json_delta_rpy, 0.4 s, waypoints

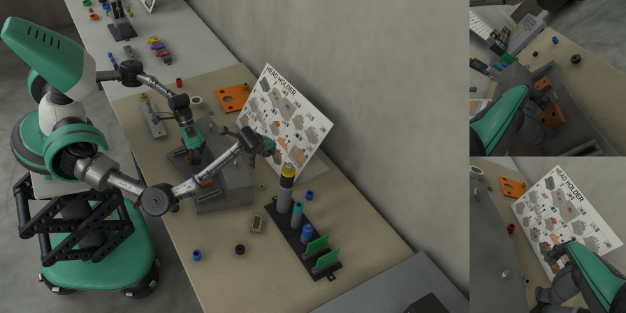R 631 -402 167, -1 0 -100, 82 57 -1, 52, tips 15 13 124, 23 81 125, 7 81 125, -10 41 66, -21 39 59. L 458 -205 65, 1 0 -100, -3 100 -1, 34, tips 16 -22 124, 24 -71 126, 7 -71 126, -10 -43 56, -22 -41 51. Base. Camera 166 -1176 1168, 30 61 -74, 90 -44 -1

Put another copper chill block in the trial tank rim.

{"right": {"position": {"x": -0.5, "y": -0.1, "z": 0.7}, "rotation": {"roll": 0.4, "pitch": -0.1, "yaw": 0.1}, "grip": 0.55, "thumb": {"thumb_x": 0.0, "thumb_y": 0.3, "thumb_z": 0.0}, "index": {"index_x": 0.9, "index_y": 0.8, "index_z": 0.0}, "middle": {"middle_x": 0.0, "middle_y": 0.7, "middle_z": 0.0}, "ring": {"ring_x": 0.0, "ring_y": 0.0, "ring_z": 0.2}, "little": {"little_x": 0.3, "little_y": 0.0, "little_z": 0.0}}, "left": {"position": {"x": -0.7, "y": 0.5, "z": -6.2}, "grip": 0.20, "thumb": {"thumb_x": 3.1, "thumb_y": -30.1, "thumb_z": -10.0}, "index": {"index_x": -2.0, "index_y": 15.9, "index_z": -4.1}, "middle": {"middle_x": -1.4, "middle_y": 15.0, "middle_z": -5.4}, "ring": {"ring_x": -0.1, "ring_y": -0.2, "ring_z": -0.2}, "little": {"little_x": 0.3, "little_y": 0.0, "little_z": 0.1}}}
